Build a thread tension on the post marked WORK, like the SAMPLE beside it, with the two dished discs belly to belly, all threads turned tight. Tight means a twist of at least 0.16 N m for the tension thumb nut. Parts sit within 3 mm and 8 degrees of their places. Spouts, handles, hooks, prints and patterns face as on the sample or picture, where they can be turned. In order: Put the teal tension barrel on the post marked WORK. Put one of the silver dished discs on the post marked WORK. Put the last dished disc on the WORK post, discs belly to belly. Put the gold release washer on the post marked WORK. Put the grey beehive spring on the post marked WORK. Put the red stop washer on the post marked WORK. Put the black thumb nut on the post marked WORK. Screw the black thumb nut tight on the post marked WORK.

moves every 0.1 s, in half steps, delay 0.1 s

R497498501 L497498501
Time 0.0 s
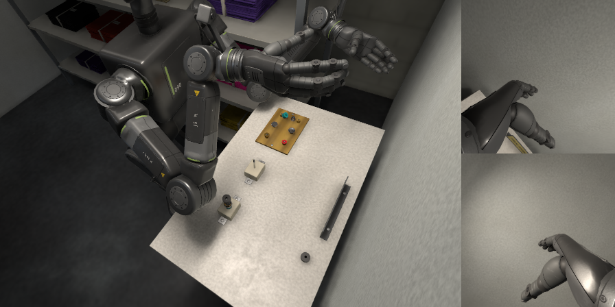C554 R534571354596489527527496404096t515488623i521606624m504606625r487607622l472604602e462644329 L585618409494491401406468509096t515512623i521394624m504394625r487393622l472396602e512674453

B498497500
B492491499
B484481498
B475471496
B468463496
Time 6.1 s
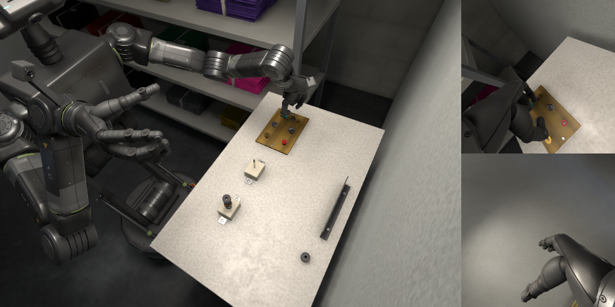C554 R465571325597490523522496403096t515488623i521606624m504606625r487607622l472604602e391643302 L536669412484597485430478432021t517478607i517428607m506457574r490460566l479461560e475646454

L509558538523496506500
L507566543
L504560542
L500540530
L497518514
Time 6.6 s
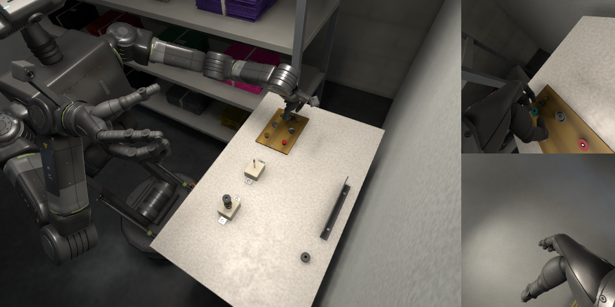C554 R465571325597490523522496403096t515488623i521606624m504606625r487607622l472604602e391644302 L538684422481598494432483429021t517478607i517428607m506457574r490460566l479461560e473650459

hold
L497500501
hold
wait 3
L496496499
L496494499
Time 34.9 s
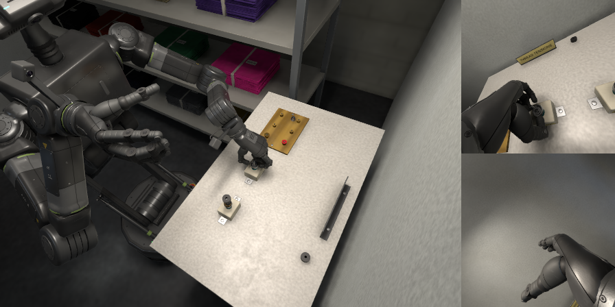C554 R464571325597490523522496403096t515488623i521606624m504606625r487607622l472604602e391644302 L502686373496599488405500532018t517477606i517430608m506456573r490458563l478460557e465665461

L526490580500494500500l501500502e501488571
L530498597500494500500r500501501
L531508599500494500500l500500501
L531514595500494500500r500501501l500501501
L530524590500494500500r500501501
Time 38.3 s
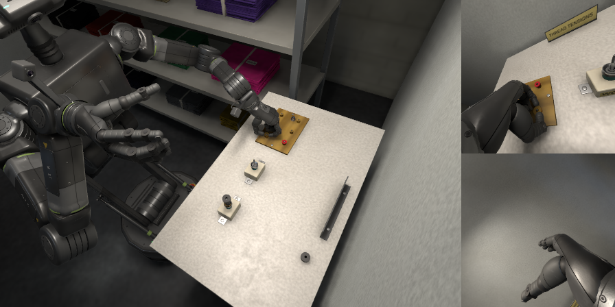C554 R465571325597490523522496403096t515488623i521606624m504606625r487607622l472604602e391644302 L514693408497599488403500524005t518468606i519439608m506456572r490460564l479461558e460663490

L495468496m500500497r500500497l501500497
L495454492500502500500m500500497r500500497l500500498
L488442474m500500497r500500497l500500498
L480438452500504500500m500500497r500499497l500499498e529484457
L470440431500506500500
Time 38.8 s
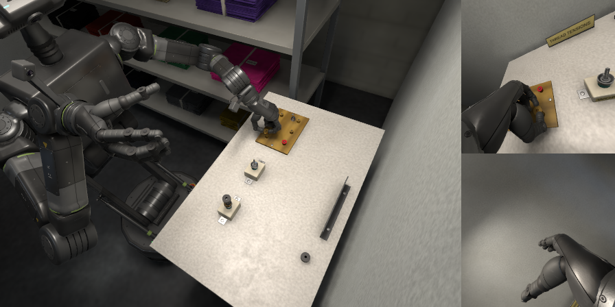C554 R464571325597490523522496403096t515488623i521606624m504606625r487607622l472604602e391644302 L513684405497599488403500525005t518468607i518439608m506456567r490460559l479460554e464660486

L464448418502506501500m500500497r500499498l500499498
L461460411500506500500
L462468407501506498500
L464482412t499494497m500499499r500499499l500499499
L469496416500504500500
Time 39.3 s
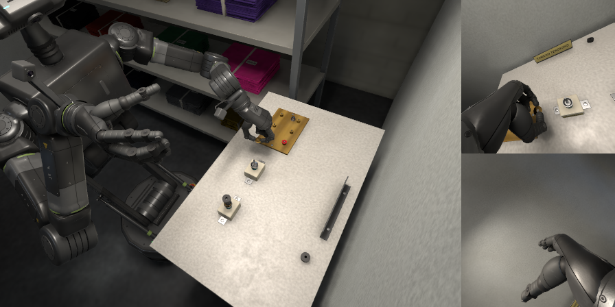C554 R465571325597490523522496403096t515488623i521606624m504606625r487607622l472604602e391644302 L504673383496599489405500530006t518468607i518439608m506456563r490459557l478459552e469659464

L480512439
L490520464r499498499
L498516489
L498508499
hold
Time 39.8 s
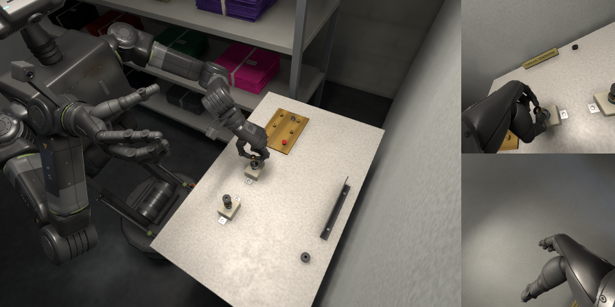C554 R464571325597490523522496403096t515488623i521606624m504606625r487607622l472604602e391644302 L501677372496599489405500531006t517468607i518439609m506455563r490457556l478458551e468660457

hold
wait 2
L499498502
L501498503
hold
L499498502
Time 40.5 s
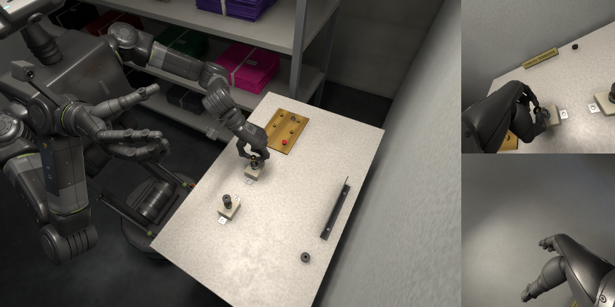C554 R464571325597490523522496403096t515488623i521606624m504606625r487607622l472604602e391644302 L501677372496599488405500532006t517468607i518439609m506455563r489457556l478458551e468661457

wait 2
L498500499
L497504497
L499506497
L502506501
L502506501
L499508502
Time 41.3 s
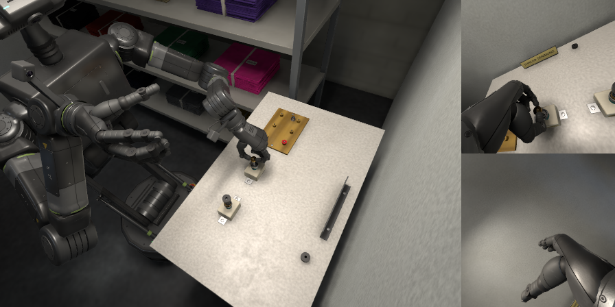C554 R464571325597490523522496403096t515488623i521606624m504606625r487607622l472604602e391644302 L502678371496599489405500532006t517468607i518439609m506455563r489457556l478458551e467661457

hold
L497500501
hold
hold
L498512499
L498526499
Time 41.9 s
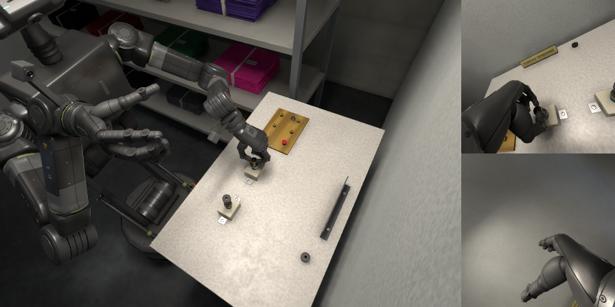C554 R464571325597490523522496403096t515488623i521606624m504606625r487607622l472604602e391644302 L502680371496599488405500532006t517468607i518439609m506455563r489457556l478458551e467662457

L497530501e495508509
L497520501
L497510501
hold
hold
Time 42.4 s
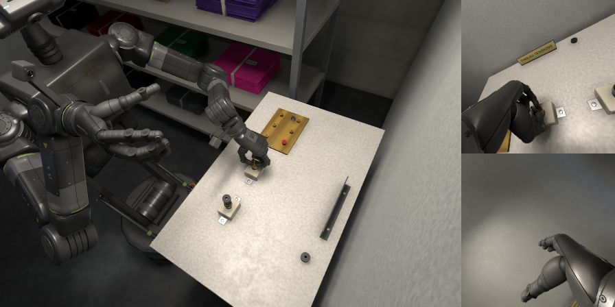C554 R465571325597490523522496403096t515488623i521606624m504606625r487607622l472604602e391644302 L501685371496599488405500532006t517468607i518439609m506455563r489457556l478458551e466663459

hold
Lt500496498i501505498
Lt500499500i500501500
Lt500501500i500499500
Lt500502500i500498500
Lt500503501i500497500
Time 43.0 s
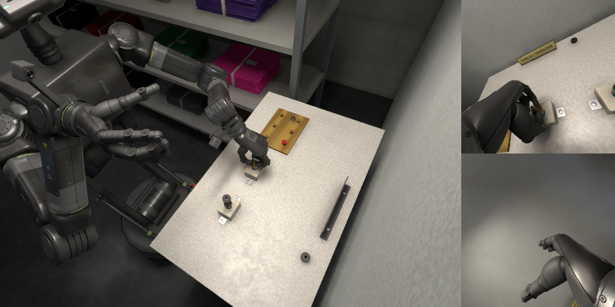C554 R464571325597490523522496403096t515488623i521606624m504606625r487607622l472604602e391644302 L501685371496599488405500532007t517469607i518439609m506455563r489457556l478458551e466663459

Lt500503500i500497500
Lt500507500i499493499m500501504r500501502l500501501
Lt500505499m500502507r500502506l501502505
Lm500502507r500501504l500501503
Li500499500m500500506r501503504l501501505
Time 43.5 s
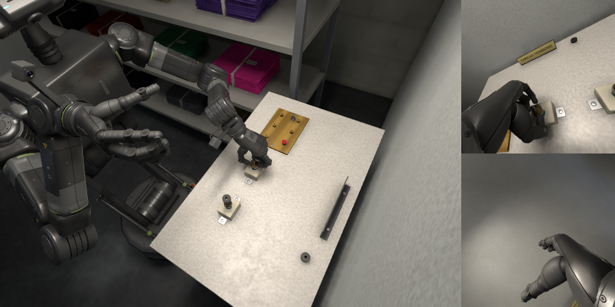C554 R464571325597490523522496403096t515488623i521606624m504606625r487607622l472604602e391644302 L501686371496599488405500532017t517476606i517431608m506457568r490458560l478460554e466663459

L504494508t500499500m500499504r501502504l501501504
L514484526498496499500m500500503
L527476548494488500500m500500502r500500502l500500502
L538476570487478500500r499500502
L546480583485470501500l500500501
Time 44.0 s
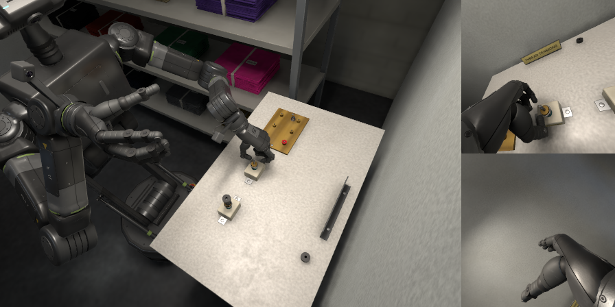C554 R464571325597490523522496403096t515488623i521606624m504606625r487607622l472604602e391644302 L505682378497599485403501526016t517475606i517431608m506457574r491460564l479461559e466663466

L547484586483468500500r500499501
L548488584483468500500r500499501e488498566
L548490582483468500500e487496563
L548492582483466500500e485496558
L548496584483466500500
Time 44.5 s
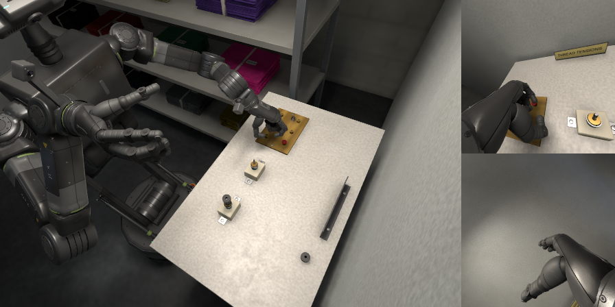C554 R465571325597490523522496403096t515488623i521606624m504606625r487607622l472604602e391644302 L519679399503595470400502498016t517475606i517431608m506457574r490460566l478461560e463663482

L550502585483468500500
L551508581485470501500
L552516577487476500500
L548524565494486500500
L539528551
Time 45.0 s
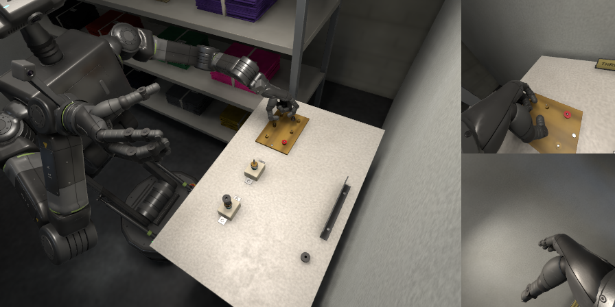C554 R465571325597490523522496403096t515488623i521606624m504606625r487607622l472604602e391644302 L532682419511591459404500473016t517475606i517431608m506457574r490460566l478461560e458663494

L524524528
L510516512501500498500
L501506503
hold
hold
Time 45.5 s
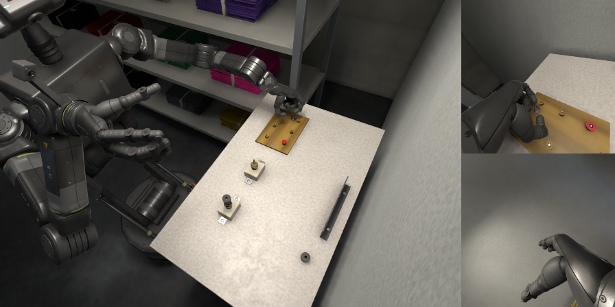C554 R465571325597490523522496403096t515488623i521606624m504606625r487607622l472604602e391644302 L537687425512591459404500472016t517475606i517431608m506457574r490460566l478461560e457663495

L498496499
hold
hold
L497496497
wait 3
L511512504
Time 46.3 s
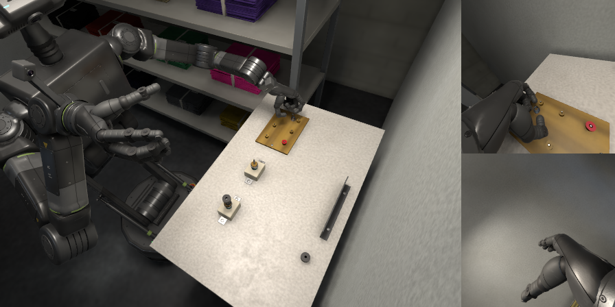C554 R465571325597490523522496403096t515488623i521606624m504606625r487607622l472604602e391644302 L537686424512591459404500472016t517475606i517431608m506457574r490460566l478461560e457663495

L524528511
L522538510
L511536504e498506499
L500526500
L497514501
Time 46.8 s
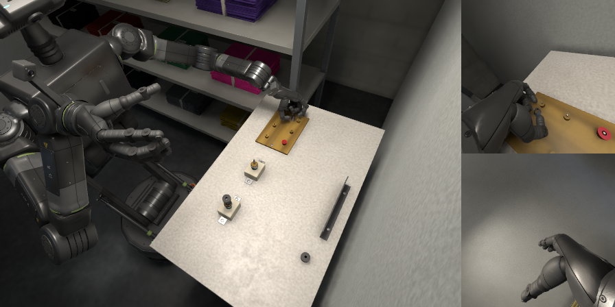C554 R465571325597490523522496403096t515488623i521606624m504606625r487607622l472604602e391644302 L542695426512591459404500472016t517475606i517431608m506457574r490460566l478461560e456665494

hold
L498500499
hold
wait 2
Lt501495500i501505500
hold
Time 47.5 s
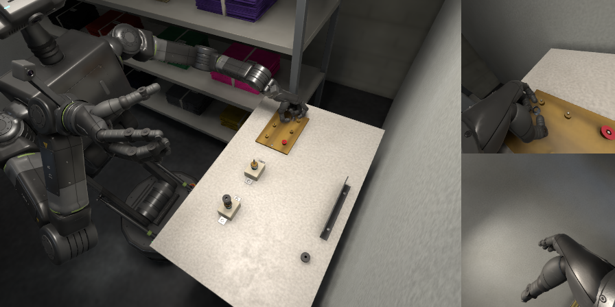C554 R465571325597490523522496403096t515488623i521606624m504606625r487607622l472604602e391644302 L542696426512591459404500472016t517475606i517431608m506457574r490460566l478461560e456665494

Li500505500
Li500505500
Lt500499500i501505500
Lt500498500i501505500
Lt500497500i501505500
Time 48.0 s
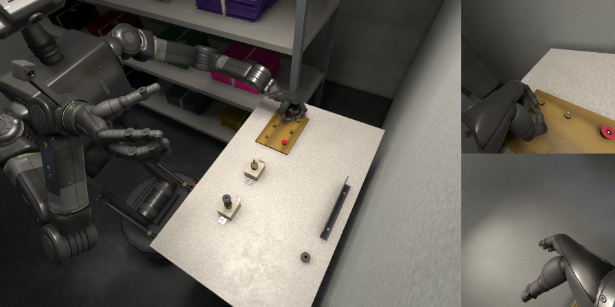C554 R465571325597490523522496403096t515488623i521606624m504606625r487607622l472604602e391644302 L542696426512591459404500472006t518470606i518439608m506457574r490460566l478461560e456665494

Lt500496500i500505500
Lt500499500i500503500
Lt500499499i500503498r500500499
Lt500497498i501504497m500500497r500500497l501500497
Lt500498499i501502498
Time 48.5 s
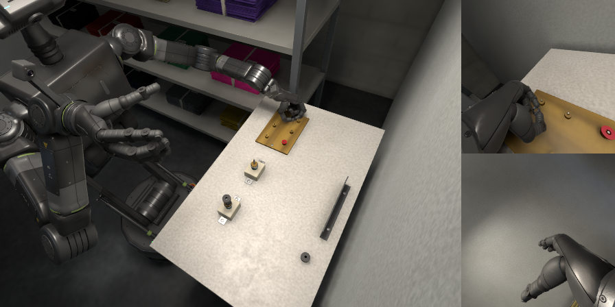C554 R465571325597490523522496403096t515488623i521606624m504606625r487607622l472604602e391644302 L542696426512591459404500472003t518468607i518442608m506457574r490460566l478461559e456665494

L494486498t500497499i501503499m500500497r500500497
L492468493t500498499i500503499m500500497r500500497l500499498
L481446478500504500500r500499498
L464432454500510500500t500498499i500503499m500499498r500499498
L448430434500516500500l500500499
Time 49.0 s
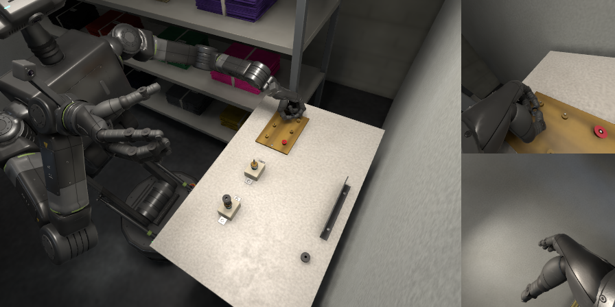C554 R465571325597490523522496403096t515488623i521606624m504606625r487607622l472604602e391644302 L539689423511591459404500473001t518466606i519444608m507457569r490459561l479460555e458663493

L438438419500522500500
L434450414500524500500
L430456412500526500500e518496462
L429464410500526500500e518498458
L430468408500526500500i501503498e516500451
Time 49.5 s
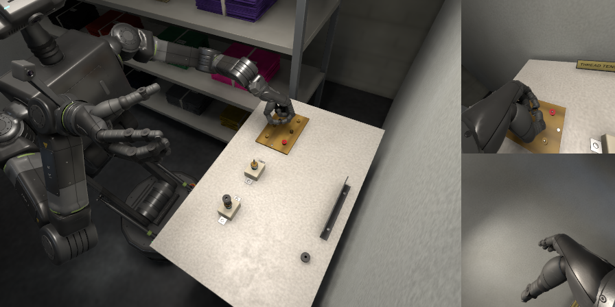C554 R465571325597490523522496403096t515488623i521606624m504606625r487607622l472604602e391644302 L523675402503591458400500493001t518466606i519444608m507456568r490459560l478460555e462663484

L429476405500526500500i501503499m500500499
L430482406500526500500
L432494408499522502500i500503499
L438508413499516502500
L455520432498510499500
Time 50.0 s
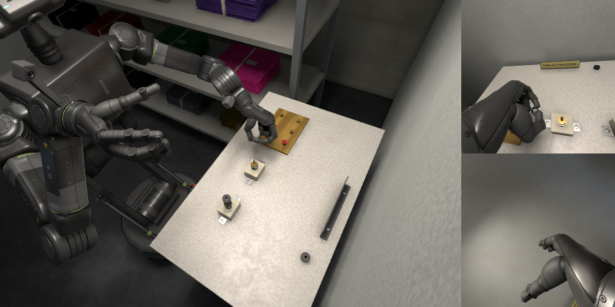C554 R465571325597490523522496403096t515488623i521606624m504606625r487607622l472604602e391644302 L505672378494591458401500514000t518466606i519444608m507456567r490459560l478460555e464665468

L475526459
L493522485
hold
L499502502
hold
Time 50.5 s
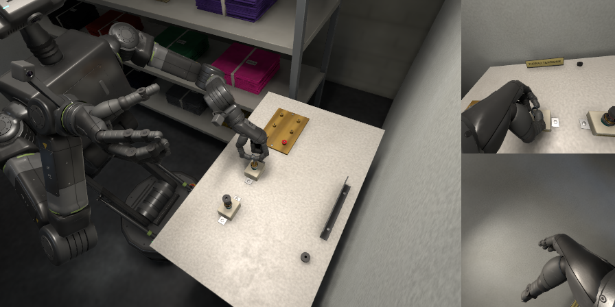C554 R464571325597490523522496403096t515488623i521606624m504606625r487607622l472604602e391644302 L501677370493590458401500517000t518466606i519444608m507456567r490459560l478460555e463668465

hold
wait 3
L499498504
hold
L497498501
hold
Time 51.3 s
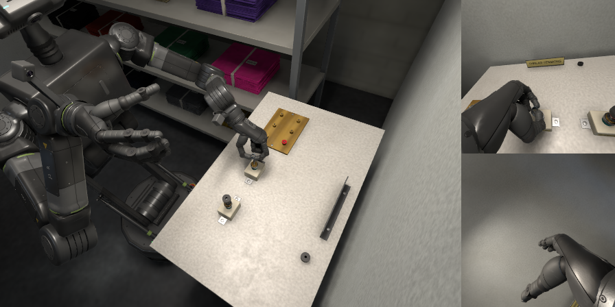C554 R464571325597490523522496403096t515488623i521606624m504606625r487607622l472604602e391644302 L501677371493590458401500517000t518466606i519444608m507456567r490459560l478460555e463668465

hold
L499502497
L500504496
L501506498
L502506501
L501508503
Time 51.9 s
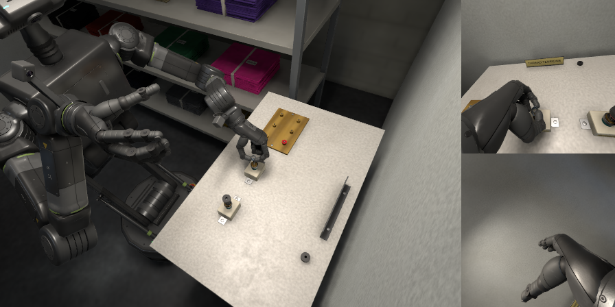C554 R464571325597490523522496403096t515488623i521606624m504606625r487607622l472604602e391644302 L501679370493590458401500517000t518466606i519444608m507456567r490459560l478460555e462668465

L499510502
L497516501
L497520501e497504507
L497520501
L499518504
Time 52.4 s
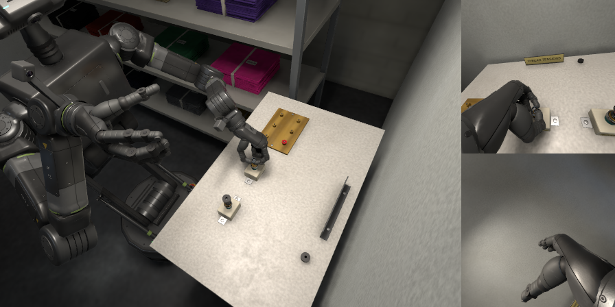C554 R464571325597490523522496403096t515488623i521606624m504606625r487607622l472604602e391644302 L501682370493590457401501517000t518465605i519445608m507456567r490459560l478460555e462669466

L499516504
Lt499498500i501504498r500499499l501500499
Lm500500499r500499498l500499498
Lt499497500m500500497r500499498
Li500505499r500499498l500499498
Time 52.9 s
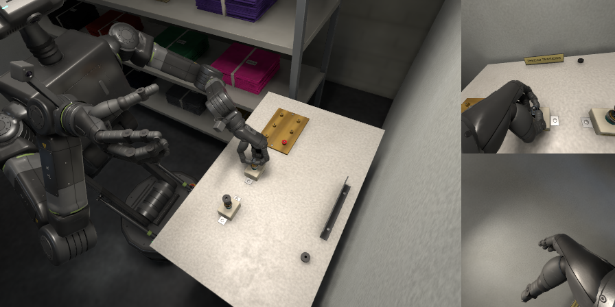C554 R464571325597490523522496403096t515488623i521606624m504606625r487607622l472604602e391644302 L501683370494590457401501517000t519465605i519445606m507456566r490458558l478459553e461670466

L499502504t499496499m500499498r500499498
L499484504m500499498
L497470503i501505498l500500499
L495464502
L493472502500500500500t500495499i501507496r499500499
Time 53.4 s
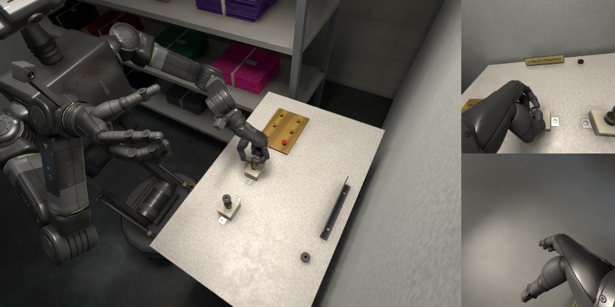C554 R465571325597490523522496403096t515488623i521606624m504606625r487607622l472604602e391644302 L501679370493591458401500517000t518465606i519445608m507455563r490457557l478459551e463668465

Lt500496499i500504498
Lt500498499i500502500
Lt500500501i500499502m500502512r500502510l501502509
Lt500497502i500500502
Li500500501
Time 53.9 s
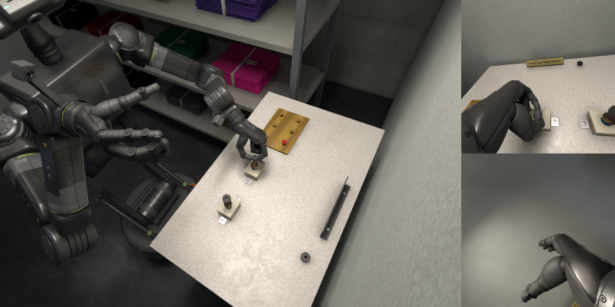C554 R465571325597490523522496403096t515488623i521606624m504606625r487607622l472604602e391644302 L501677370493591458401500517000t518462606i519449608m507457572r490459564l479461558e463668465

Lt500495500r500500502
Lt500498498i500503498m500499500
Lt500498498m500500497r500500498l500500498
Lr500500497
Lt501498499m500500497r500500497l501500497
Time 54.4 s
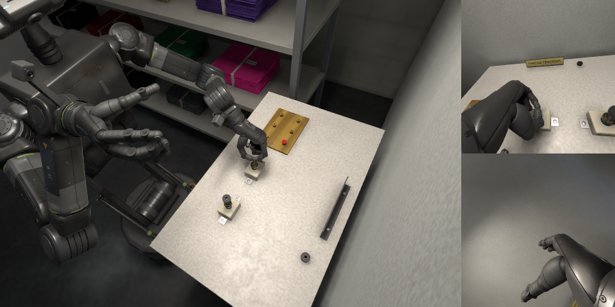C554 R464571325597490523522496403096t515488623i521606624m504606625r487607622l472604602e391644302 L501677370493591458401500517000t517460606i519449608m507457572r490459564l478461558e463668465

Lm500500497r500500497
Lr500499498l500499498
L497496503l500500499
L489494517503504497500t500502500i500498500m499500500r500500501
L481492534508510496500t500510501i499488500m499500502r500500502l500500502
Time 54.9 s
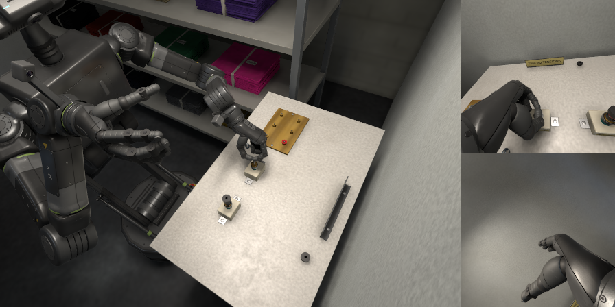C554 R465571325597490523522496403096t515488623i521606624m504606625r487607622l472604602e391644302 L500677371493591459402500518000t517461607i519448608m507457569r490459562l479460556e463667466

L474500548513518494500t500513500i498483500m500499504l500501503
L468508556517526494500t500512501i498486500r500500502
L467516560522530491500m500500502r500500502l500500502
L469518559522528491500t500503500m500500502
L470524557522528491500r500500501l501500501
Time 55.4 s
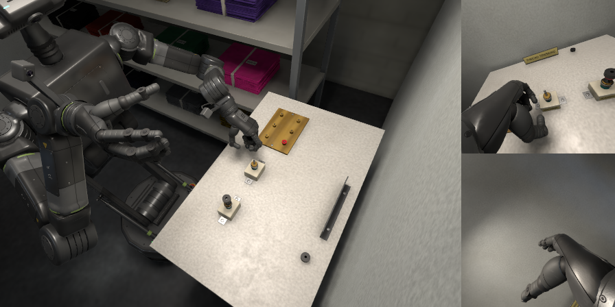C554 R464571325597490523522496403096t515488623i521606624m504606625r487607622l472604602e391644302 L493680386492597476408502538016t518475607i517431608m506456574r490459565l478461559e462665480

L473526556520528492500r500501501
L480532552520528492500
L487534546517524494500
L495528530512516496500
L501520515
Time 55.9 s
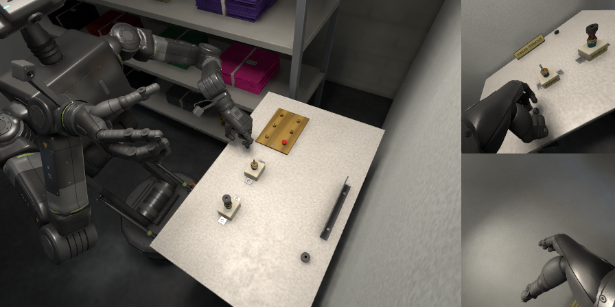C554 R465571325597490523522496403096t515488623i521606624m504606625r487607622l472604602e391644302 L489688399495600492418500557017t518475607i517431608m506456575r490460566l479461560e460662492

L503510503e500494506
L500502500500500500500
hold
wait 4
L499496497
hold
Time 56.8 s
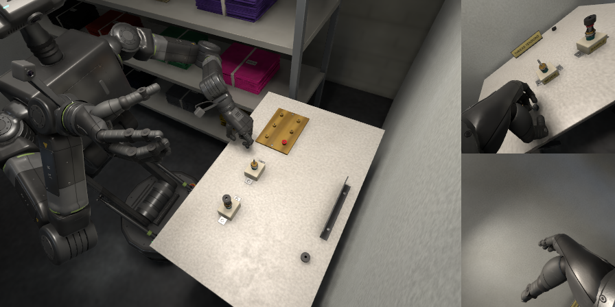C554 R465571325597490523522496403096t515488623i521606624m504606625r487607622l472604602e391644302 L489690399495600493418500558017t518475607i517431608m506456575r490460566l479461560e460661493

L498498499
hold
hold
L502500501512502492500
L506502500522506481500
L510502497528508476500
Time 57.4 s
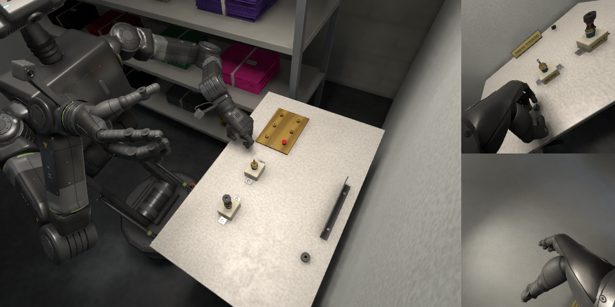C554 R465571325597490523522496403096t515488623i521606624m504606625r487607622l472604602e391644302 L491690399501600500419501559017t518475607i517431608m506456575r490460566l479461560e461661490

L510502497528508476500
L509502499528506476500
L506504500528506476500
L508506501529506474500
L507506498529508474500
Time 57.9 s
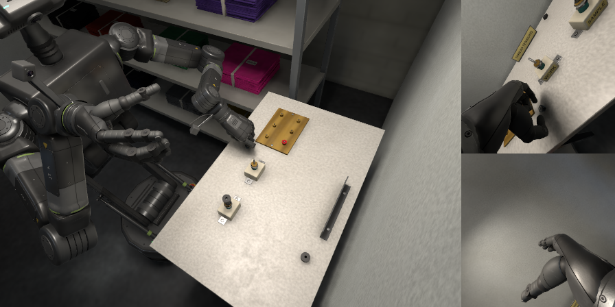C554 R465571325597490523522496403096t515488623i521606624m504606625r487607622l472604602e391644302 L494691400523594524423502564017t518475607i517431608m506456575r490460566l479461560e464661482

L507506498528508476500
L504508500528506476500
L504510500528506476500
L504510500528508476500
L503514499525506479500
